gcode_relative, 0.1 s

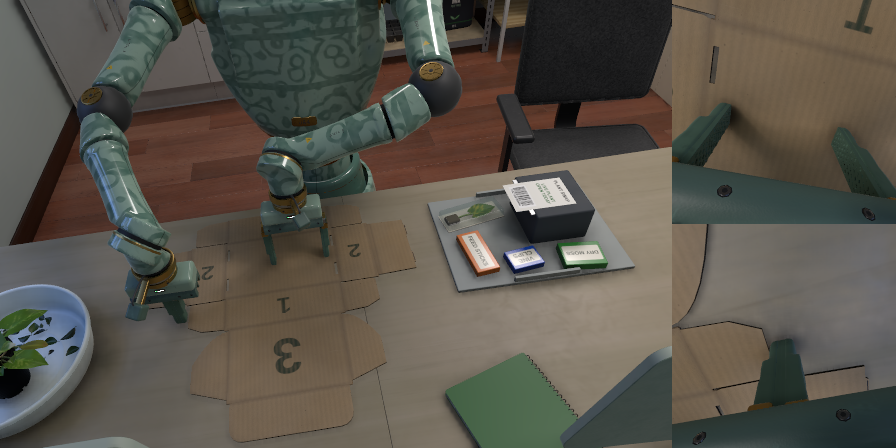R 631 -213 762, 0 -1 -100, 13 -99 1, 0. L 497 0 766, 17 2 -99, 14 -99 0, 95. Base. Camera 1153 146 1510, -70 -7 -71, -1 100 -8

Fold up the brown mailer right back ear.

T1 G91 G1 X-0.2 Y0.2 Z7.0 A1.4 B0.3 C0.1 S0.0
T2 G91 G1 X0.0 Y0.0 Z0.0 A0.0 B0.0 C0.0 S94.0
